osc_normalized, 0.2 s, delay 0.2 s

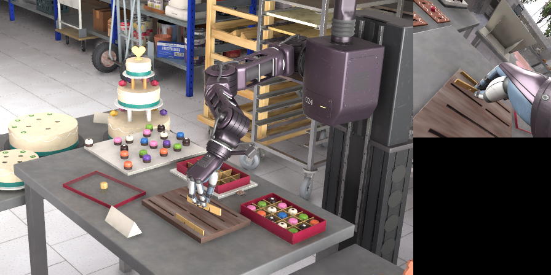R 583 147 69, 0 0 -100, 99 13 0, 0, tips 13 31 105, 19 43 106, 6 46 105, -8 34 54, -18 33 48. Base. Camera 1372 1408 828, -49 -79 -37, -85 52 3

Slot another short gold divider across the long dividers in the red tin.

[-0.018, -0.028, 0.001, 0.000, 0.001, 0.028, 1.00, 0.000, 0.000, 0.000, 0.000, 0.000, 0.000, 0.000, 0.000, 0.000, 0.000, 0.000, 0.000, 0.000, 0.000, 0.000, 0.000, 0.000, 0.000]
